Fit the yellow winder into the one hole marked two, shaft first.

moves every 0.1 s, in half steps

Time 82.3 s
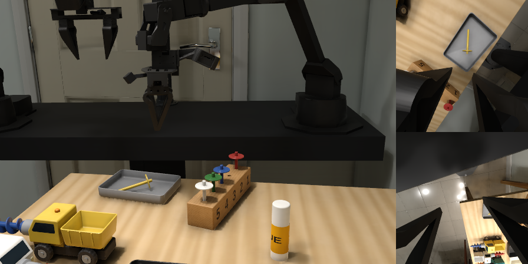C517 R443530484500600500600500494066 L486558436495600499492500600033

L405574488499452506500
L429564491497474505500
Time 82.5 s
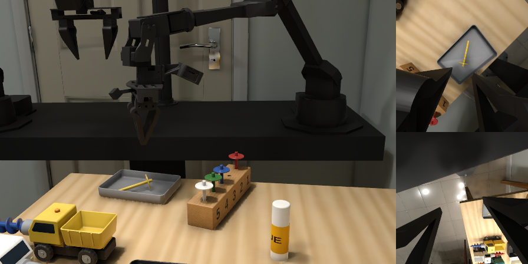C517 R443530484500600500600500494066 L477566436494600499473500596033

L451554489495490504497
L467534490495496504497
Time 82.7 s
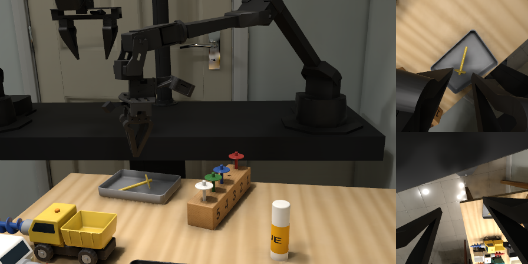C517 R443530484500600500600500494066 L474572435494600498470500595030

hold
hold
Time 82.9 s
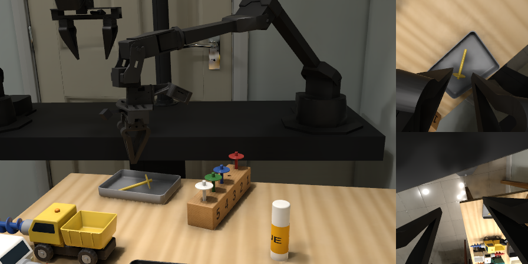C517 R443530484500600500600500494066 L473574435495600498470500595030

hold
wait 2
L494470494494500510493
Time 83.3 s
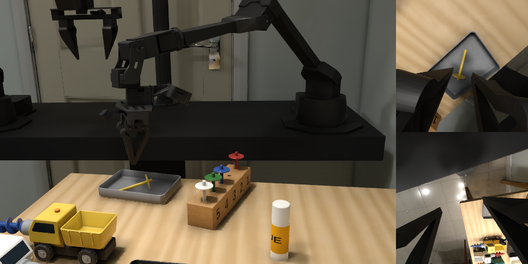C517 R443530484500600500600500494066 L473574435495600498470500595030

L500460493492500514500
L506468494492500514500
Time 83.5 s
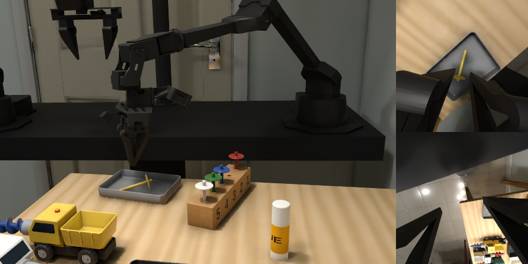C517 R443530484500600500600500494066 L473576435494600498470500595023

L509470493
L507500492494500510500
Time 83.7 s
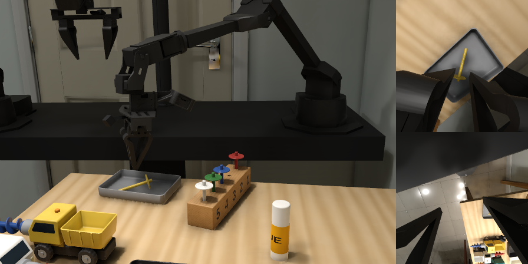C517 R443530484500600500600500494066 L474577435493600498470500595023

L506532497497500505500
L502534497498500503500
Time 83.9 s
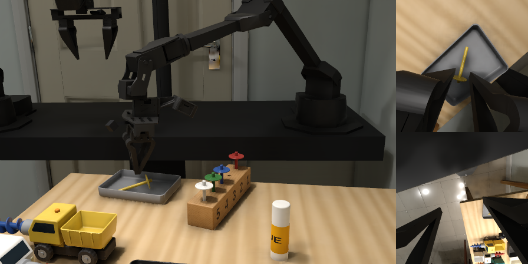C517 R443530484500600500600500494066 L475581435492600497470500595023

L501532498
L501528498
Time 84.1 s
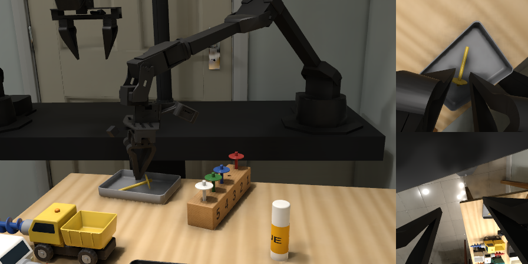C517 R443530484500600500600500494066 L475583435491600497470500595023

L499520497
hold
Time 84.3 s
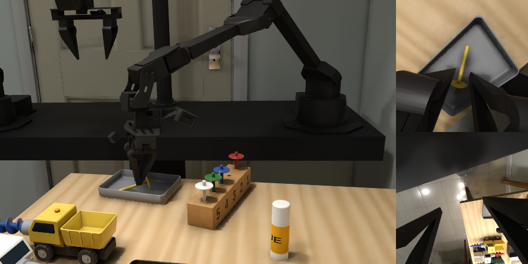C517 R443530484500600500600500494066 L475586435492600497470500595023

hold
hold
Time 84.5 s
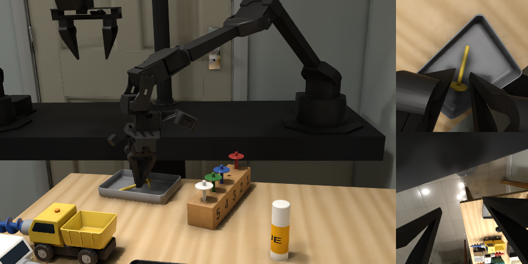C517 R443530484500600500600500495066 L475587435492600497470500595023

hold
L499494497499500502477
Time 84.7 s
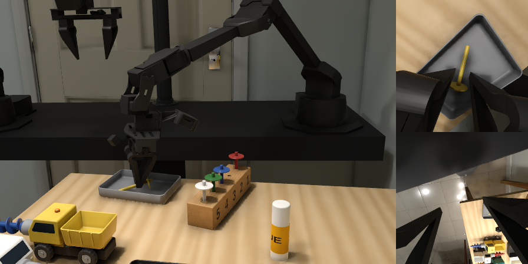C517 R443530484500600500600500495066 L475587435492600497470500595023

hold
hold
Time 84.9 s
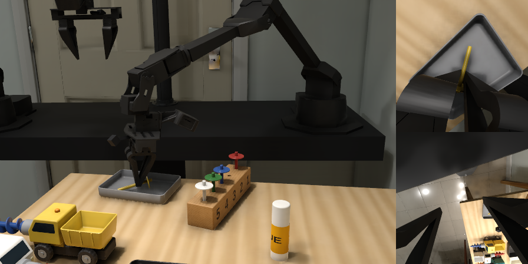C517 R443530484500600500600500495066 L475587435492600497470500595005

hold
L498486496
L491450492496500507500
L486410489493500512500
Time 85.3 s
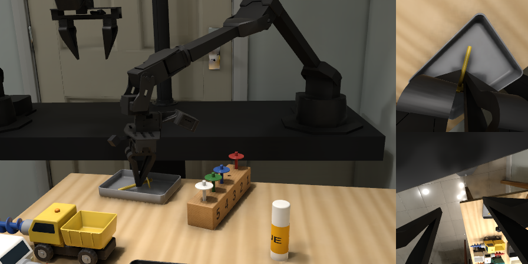C517 R443530484500600500600500495066 L476587435492600497470500595005

L484384488
L488364486490500513500
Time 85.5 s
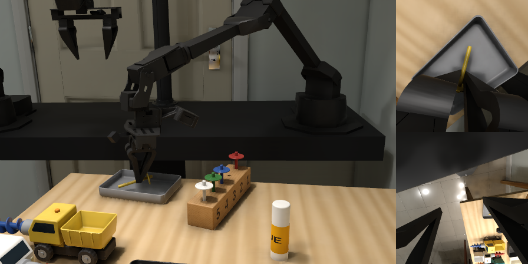C517 R443530484500600500600500495066 L475584436492600498470499595005

L498364487
L513378489492500509500
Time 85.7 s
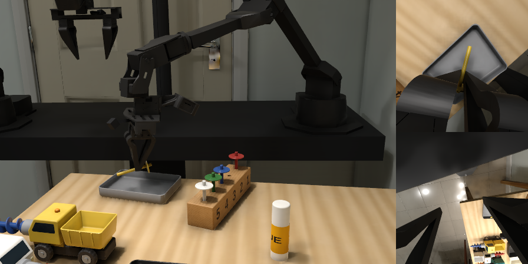C517 R443530484500600500600500495066 L476578435491600497470500595005

L522394487
L528410488
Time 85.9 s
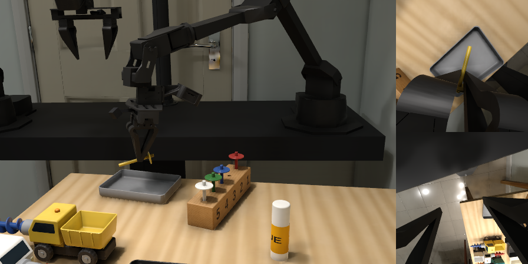C517 R443530484500600500600500495066 L477574435491600497470500595005

L522428490
hold
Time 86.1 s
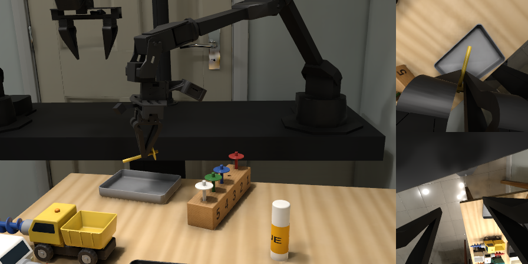C517 R443530484500600500600500495066 L479572434491600497470500595005

hold
L500448496
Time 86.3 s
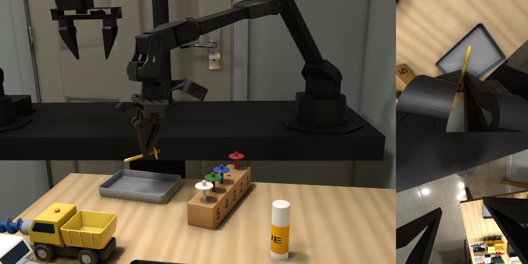C517 R443530484500600500600500495066 L480571434491600497470500595005

L500448496492502505500
L506450494492508493500
L516450493492516479500
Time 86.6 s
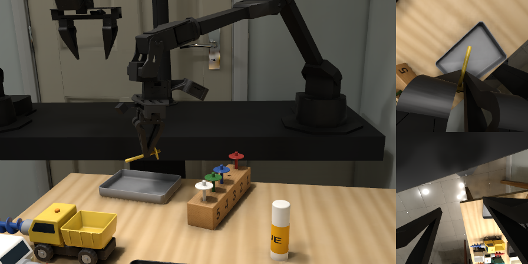C517 R443530484500600500600500495066 L481571434493600497471501596005

L521434492486528464500
L530432492484536449500
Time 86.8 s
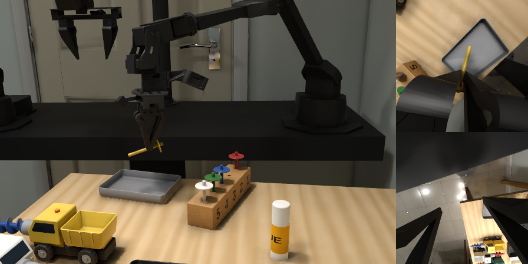C517 R443530484500600500600500495066 L482567434500600495477505597005

L539426493481542438500
L546418492477546428500
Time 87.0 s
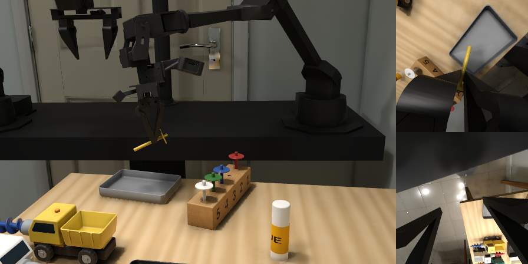C517 R443530484500600500600500495066 L485564433512599492486510598005

L555406493474548426500
L561398492471548427500
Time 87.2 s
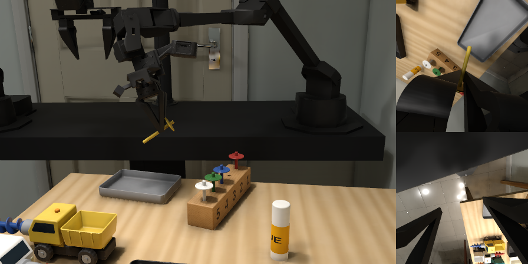C517 R443530484500600500600500495066 L490558432533592481506518598005

L564408487470548429500
L566422483470550429500
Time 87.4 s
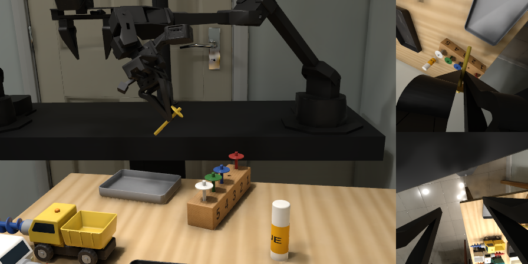C517 R443530484500600500600500495066 L495554432548582470523521595005

L570432483471550427500
L573436483472552430500
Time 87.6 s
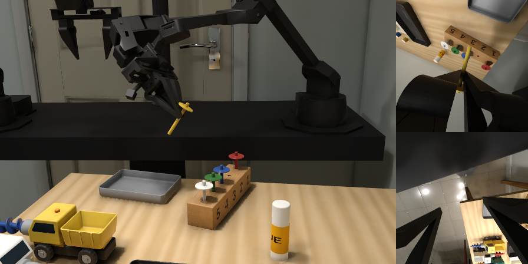C517 R443530484500600500600500495066 L500552430560568458540519590005

L573444483472550433500
L573452483474546438500
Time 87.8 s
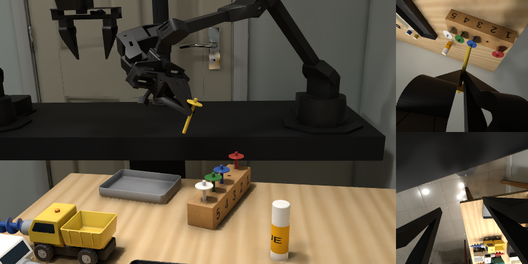C517 R443530484500600500600500495066 L506551429566553446555514582005

L575462484477540449500
L572476484479532460500
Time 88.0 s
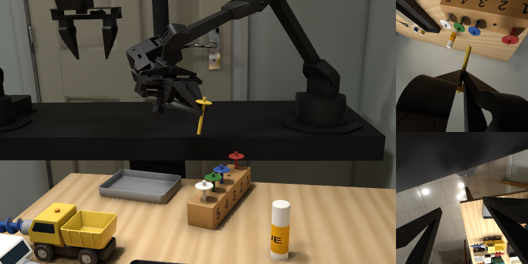C517 R443530484500600500600500495066 L512551428567538437566507575005

L559502486487522474500
L546524490493512484500
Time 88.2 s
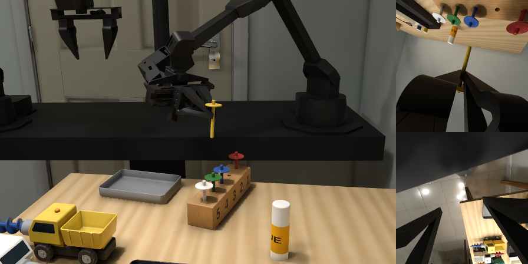C517 R443530484500600500600500495066 L517552427566529431572502569005

L528520491497506494500
L515506495
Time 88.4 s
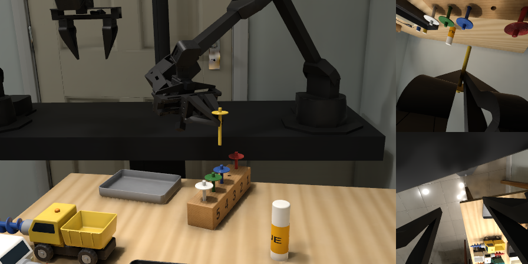C517 R443530484500600500600500495066 L520555426566527429573500568005

hold
hold
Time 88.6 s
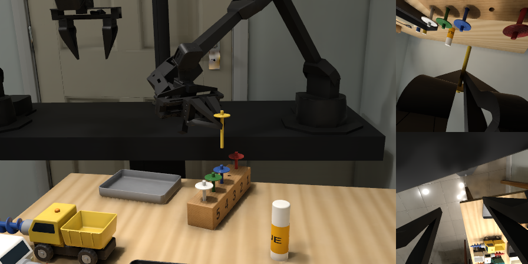C517 R443530484500600500600500495066 L520556426565527429573500568005

L505500499500500500500
L511510502502500501500
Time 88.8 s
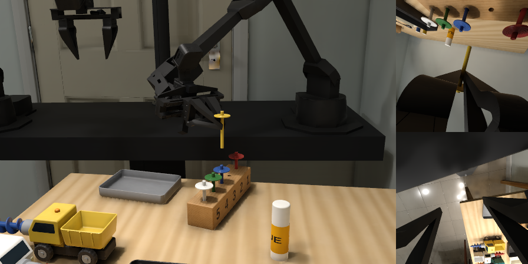C517 R443530484500600500600500495066 L521556426565527429574500568005

L517524503504500500500
L519534504504500500500
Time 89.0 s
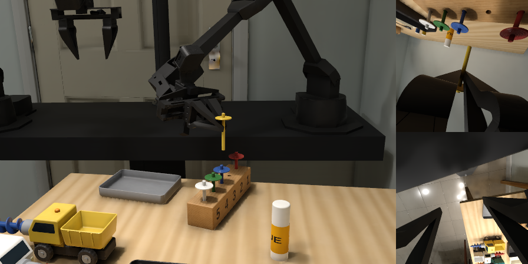C517 R443530484500600500600500495066 L521558427565527429574499568005

L517540503505500499500
L513542501
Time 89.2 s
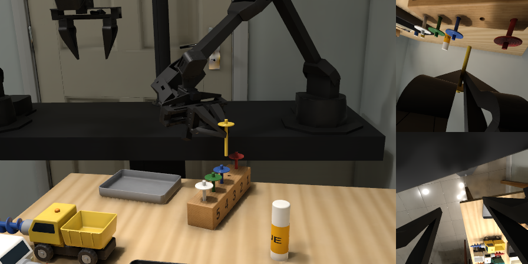C517 R443530484500600500600500495066 L522560427565528430574498568005

L512538500
L507534500
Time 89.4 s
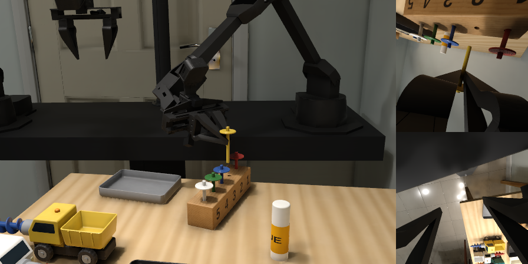C517 R443530484500600500600500495066 L524564427566528430574497568005

L504526498
L501520498
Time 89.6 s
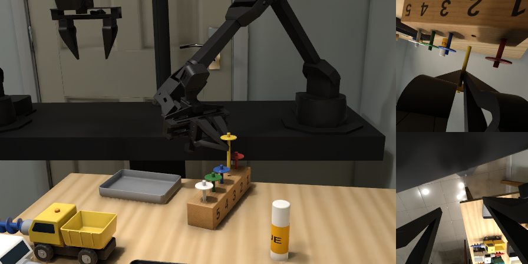C517 R443530484500600500600500495066 L524566427566529430574497568005

hold
hold
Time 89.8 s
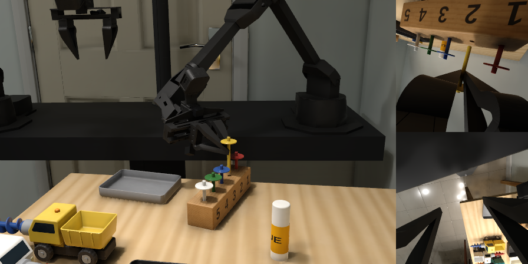C517 R443530484500600500600500495066 L524569427566528430574496568005

hold
L499496497
hold
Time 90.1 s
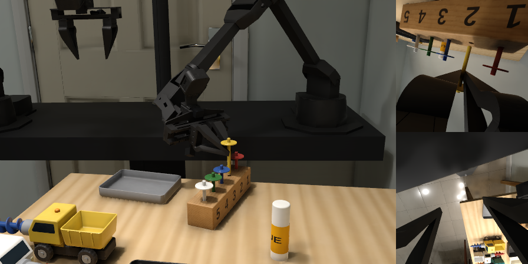C517 R443530484500600500600500495066 L524569427566528430574496568005

L501498498
L501500498501500503500
hold
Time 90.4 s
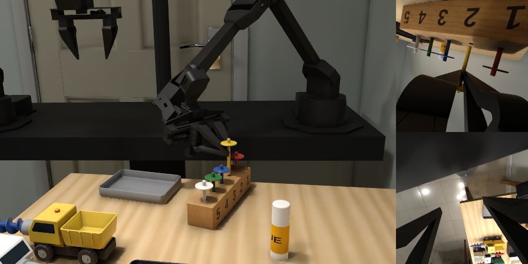C517 R443530484500600500600500495066 L524569427566529430574496568005

L503502499
L503502499
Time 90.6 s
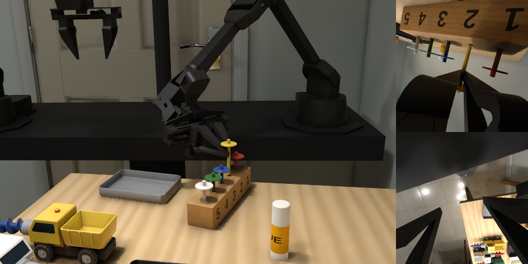C517 R443530484500600500600500495066 L524570427565529430574496568005

L503504499
L501506498
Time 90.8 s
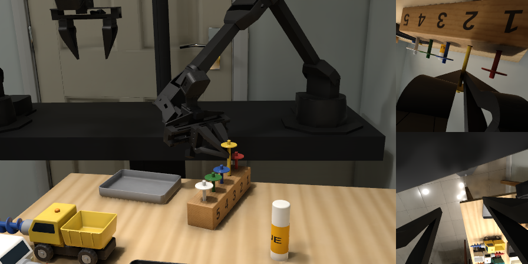C517 R443530484500600500600500495066 L524570427565529430574496568005

L499508497499500502500
hold
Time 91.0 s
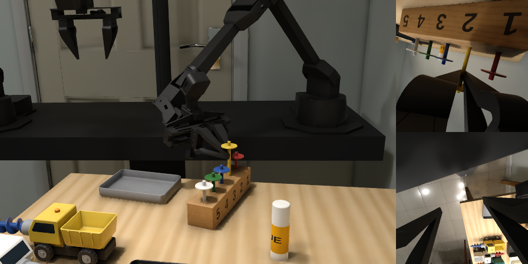C517 R443530484500600500600500495066 L524571427566529430574496568005

hold
L497498498
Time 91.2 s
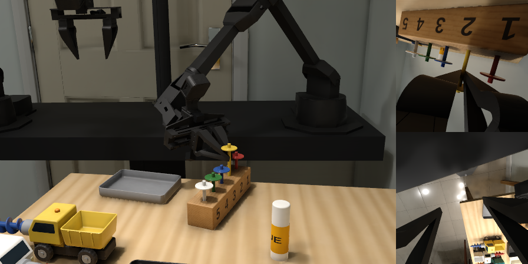C517 R443530484500600500600500495066 L524572427566529430574496568005

hold
L497496498
L498498496496496502500
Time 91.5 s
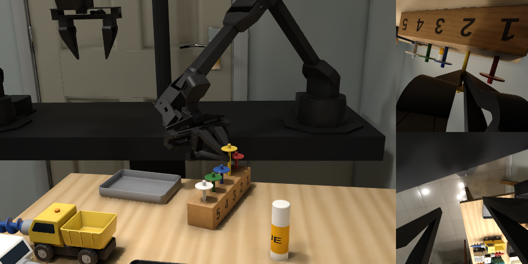C517 R443530484500600500600500495066 L524572427566529431574496568005

L498502496496492502500
L498508496496490502500
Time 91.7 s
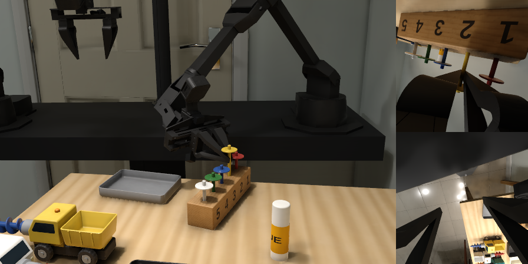C517 R443530484500600500600500495066 L524572428566529431573496568005

L498510496496490502500
L498514496496492502500
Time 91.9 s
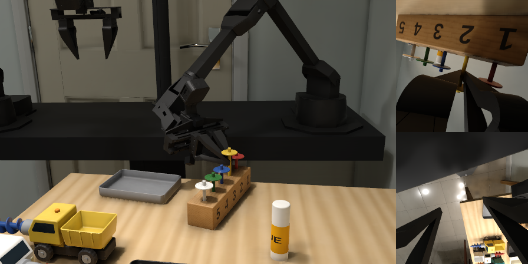C517 R443530484500600500600500495066 L524574428568529433571496570005

L498514496
L498512496496494502500
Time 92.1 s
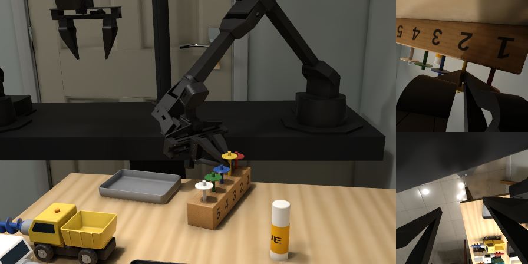C517 R443530484500600500600500495066 L524576428569529434570496571005

L498510496
L498506496497494501500
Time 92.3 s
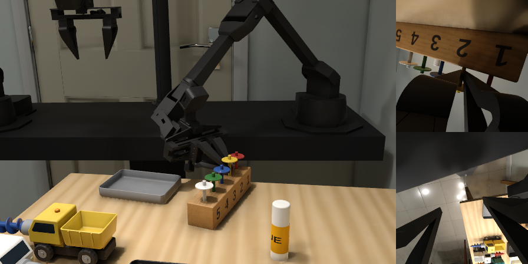C517 R443530484500600500600500495066 L524578428570529434569496572005

L498502496
hold
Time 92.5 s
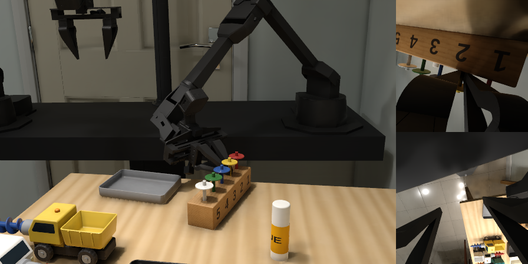C517 R443530484500600500600500495066 L524579428570529435569496573005

hold
L499494495498498503510
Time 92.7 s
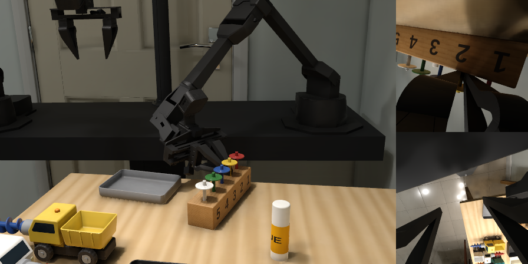C517 R443530484500600500600500495066 L524579428571528435568496573005

hold
hold
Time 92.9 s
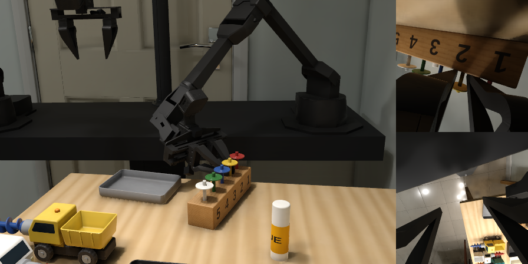C517 R443529484500600500600500495066 L524579428571528435568496573015

hold
L495494497
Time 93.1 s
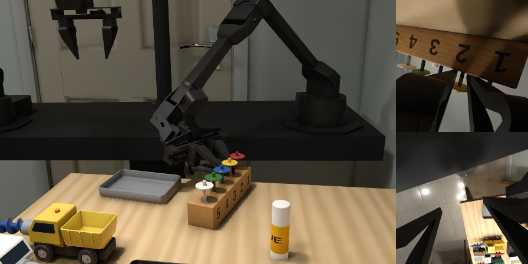C517 R443529484500600500600500495066 L524579428571528435568496573015

L487494506
L474490517498500503500
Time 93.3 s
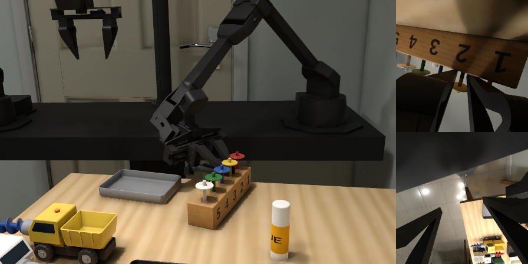C517 R443529484500600500600500495066 L524579428571528435568496573015

L458470531497500505500
L446446540495502509525
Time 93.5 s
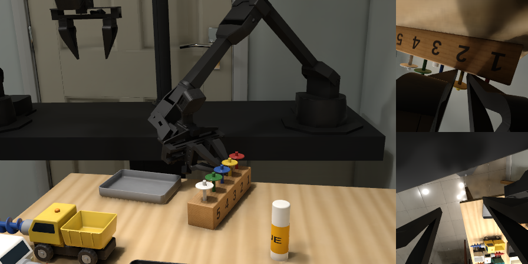C517 R443529484500600500600500495066 L523578430571529436568496573015

L447420543
L453398540
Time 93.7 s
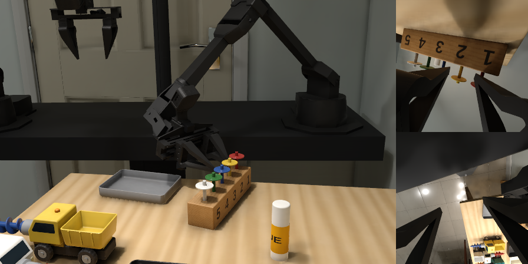C517 R443529484500600500600500495066 L520578432571529435568496573040

L458384531
L466384522495500513500
